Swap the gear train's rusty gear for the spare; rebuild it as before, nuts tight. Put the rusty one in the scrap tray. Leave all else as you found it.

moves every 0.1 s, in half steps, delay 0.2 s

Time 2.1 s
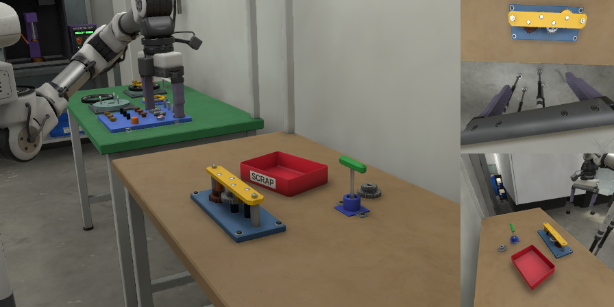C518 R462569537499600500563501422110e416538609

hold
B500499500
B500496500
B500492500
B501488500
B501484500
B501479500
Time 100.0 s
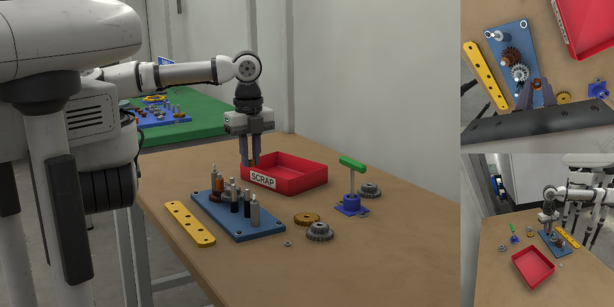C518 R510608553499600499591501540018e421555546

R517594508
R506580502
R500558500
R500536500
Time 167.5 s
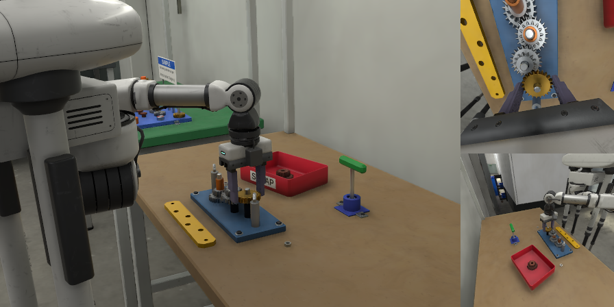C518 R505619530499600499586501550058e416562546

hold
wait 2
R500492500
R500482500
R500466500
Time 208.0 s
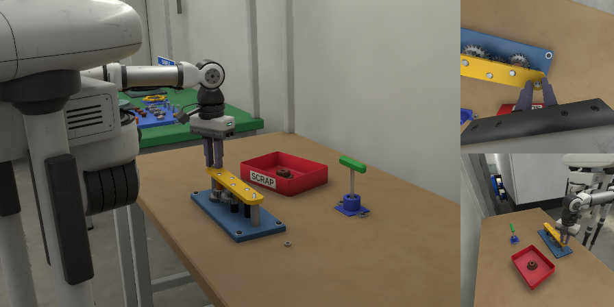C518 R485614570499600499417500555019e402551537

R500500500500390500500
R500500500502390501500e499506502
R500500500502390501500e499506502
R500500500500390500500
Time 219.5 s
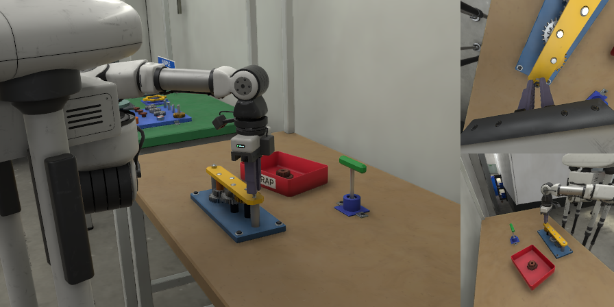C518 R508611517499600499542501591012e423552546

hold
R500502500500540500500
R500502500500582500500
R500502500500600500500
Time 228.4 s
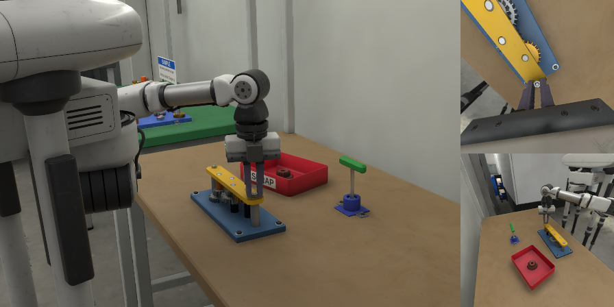C518 R509613517499600499600501498012e426568550

R499500502501610498500e497492498
R500500500500610500500
R500500500500610500500e503510502
R500500500500606500500e498492499
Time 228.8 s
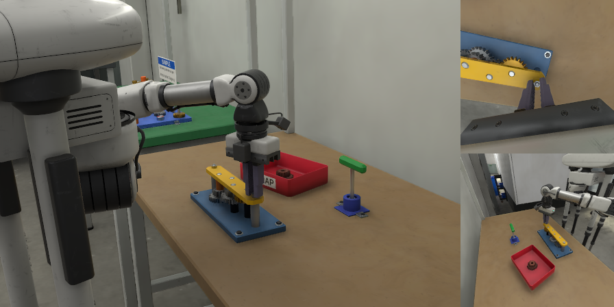C518 R509613517499600499575500434012e425567549

R500500500500574500500e495478496
R500500500500532500500
hold
hold
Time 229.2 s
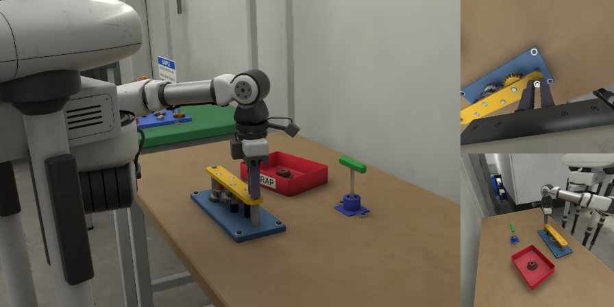C518 R509613517499600499514499401012e425566549

R500500500500500500510
R500500500500500500507
hold
hold
R500500500500496500500
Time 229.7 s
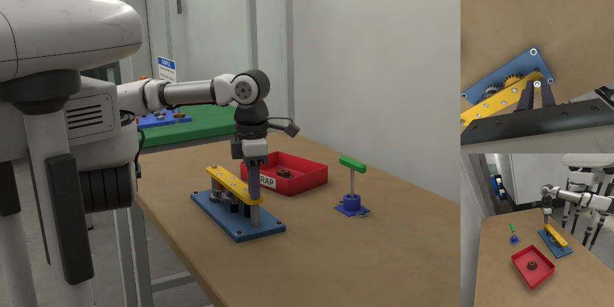C518 R509613517499600499511499401022e425566549

R500500500500464500500
R500500500500422500500
R500500500500396500500
R500500500500390500500
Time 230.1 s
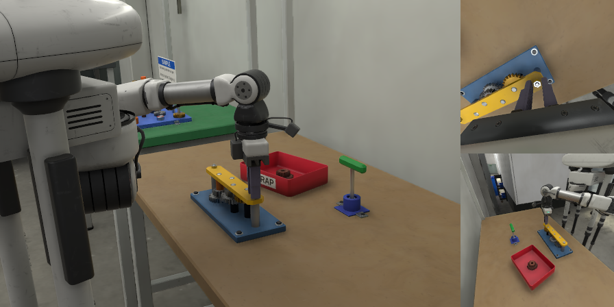C518 R509613517499600499521499402019e425565549

R500500500500390500500
R500500500500390500500
R500500500500390500500
R500500500500390500500
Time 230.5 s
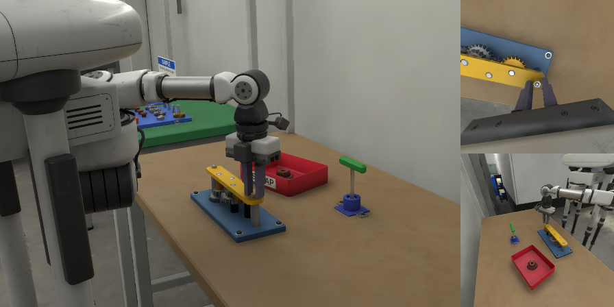C518 R509613517499600499584500445019e424557547

R500500500500390500500e499476492
R500500500500390500500e501490496
R500500500500390500500e500494497
R500500500500390500500e500500500
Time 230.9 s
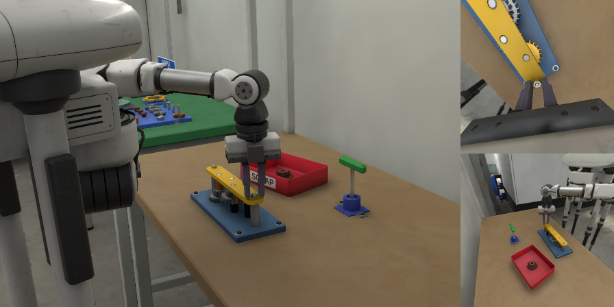C518 R508613517499600500597501522019e423550545

R500500500500390500500e502504501
R500500500500390500500e500508503
R500500500500390500500
R500500500500390500500e500502500
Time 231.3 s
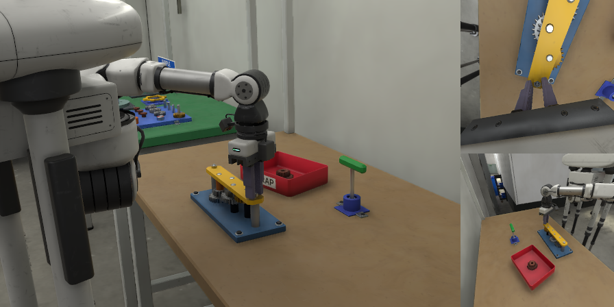C518 R508613517499600499551501586019e423550545

R500500500500390500500e501498498
R500500500500390500500e500506503
R500500500500390500500e500498500
R500500500500390500500e500508503
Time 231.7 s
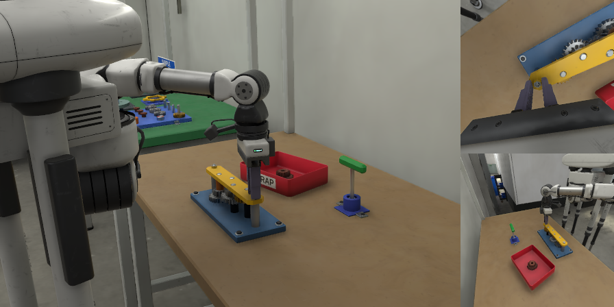C518 R509613517499600499474501597019e423549544

R500500500500390500500e500502500
R500500500500390500500e501498498
R500500500502390501500e503498500
R500500500500390500500e501490496
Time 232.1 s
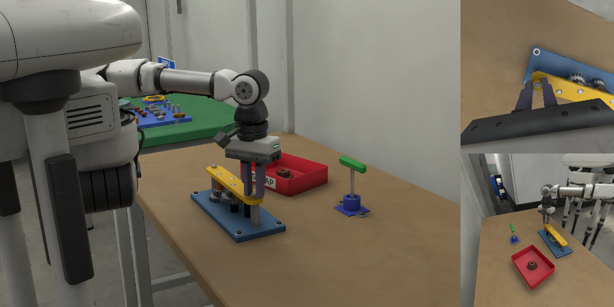C518 R509613517499600499412500548019e423550545

R500500500500390500500e500502500
R500500500500392500500e501496498
R500500500500426500500
R500500500500468500500
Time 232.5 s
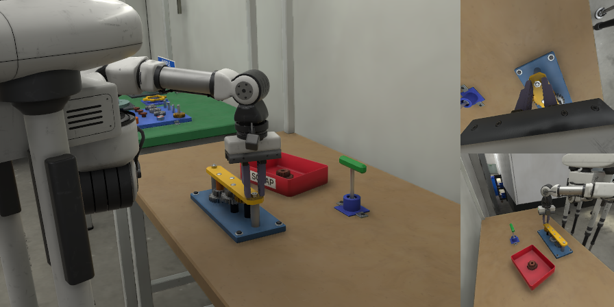C518 R508613517499600500405499470019e423549544

hold
R500500500500500500490
hold
hold
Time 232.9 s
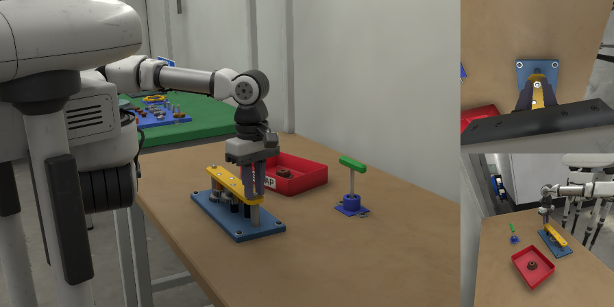C518 R509613517499600499420499440019e423548544

hold
R500500500500504500500
R500500500500536500500
R500500500500578500497
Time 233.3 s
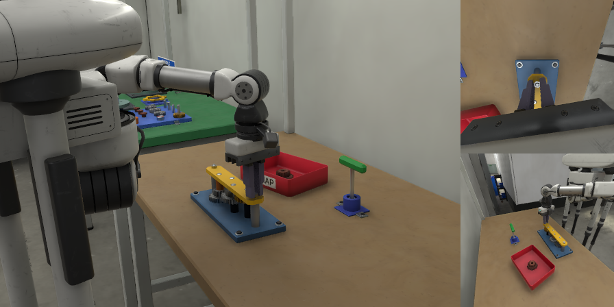C518 R509613517499600499420499440012e423548544

R500500500500604500497
R500500500500610500497e505548516
R500500500500610500505
R500500500500610500500
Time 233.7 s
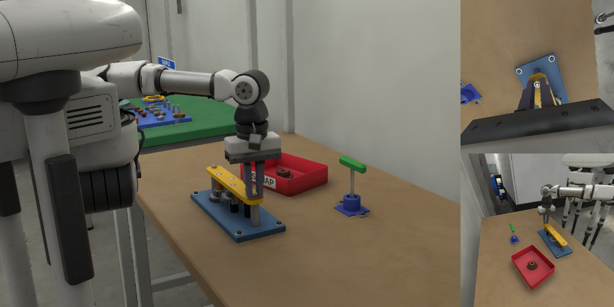C518 R509613517499600499401499483012e423553546

R500500500500610500500
R500500500500610500500
R500500500498610499500
R500500500498610499500e505524504
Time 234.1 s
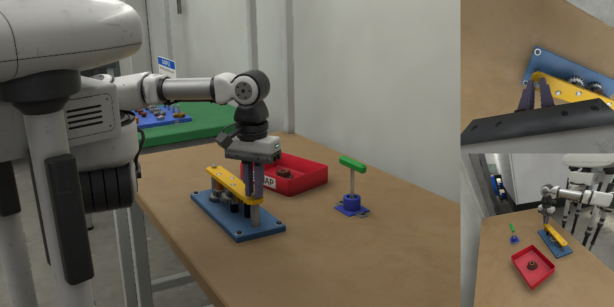C518 R508613517499600500420499560012e425561548

R500500500500610500500e502506501
R500500500500610500500
R500500500500610500500e502506501
R500500500500610500500e500488497
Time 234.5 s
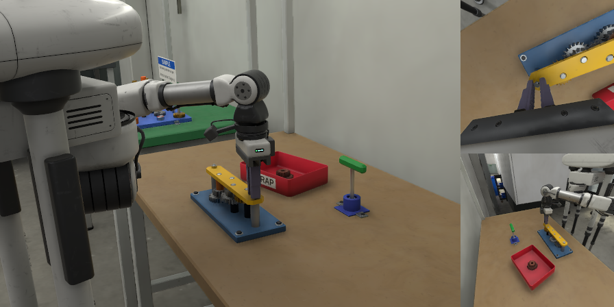C518 R508613517499600500488500599012e425566549

R500500500500610500500
R500500500500610500500e502508501
R500500500500610500500e498494499
R500500500500610500500
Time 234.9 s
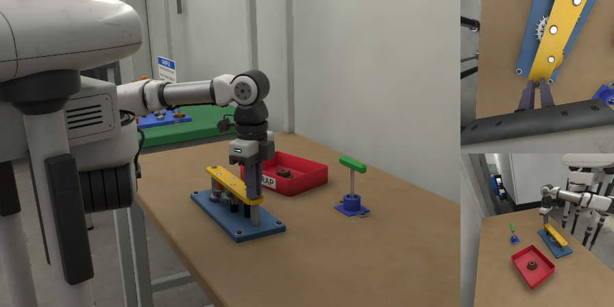C518 R508613517499600500563501578012e425567549

R500500500500610500500e498496499
R500500500499610502500e497494500
R500500500500610500500
R500500500500610500500e500500500
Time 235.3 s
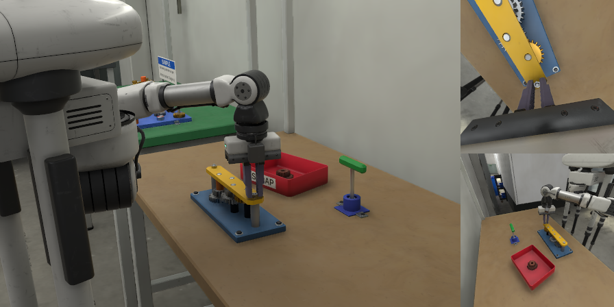C518 R509613517499600500598501519012e425567549

R500500500500610500500e498492499
R500500500500610500500
R500500500500612500500e500500500
R500500500500608500500e498494499
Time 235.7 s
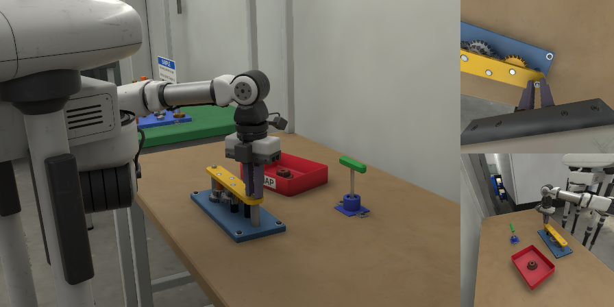C518 R509613517499600500575500434012e425566549

R500500500500574500500
R499500502500532500500
hold
hold
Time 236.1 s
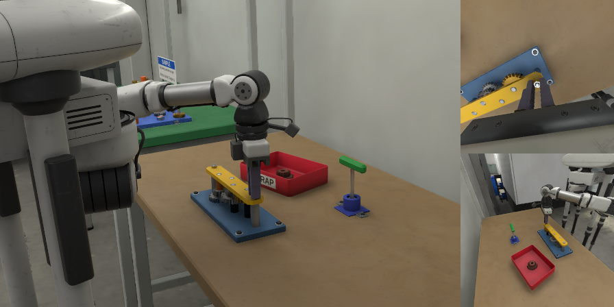C518 R509613517499600499514500401012e426567549

R500500500500498500510
R500500500500498500507
hold
hold
R499500502500496500500
